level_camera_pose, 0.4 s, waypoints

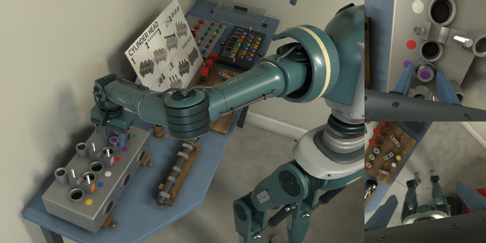R 442 526 1090, 0 100 0, 88 0 47, 110. L -145 827 710, 0 100 1, -93 0 37, 41. Base. Camera 942, 5 72 69, 100 -7 0
R611632523500600500588500547110 L464707427500600501407500537041 B500500500

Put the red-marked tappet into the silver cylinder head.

L464700428
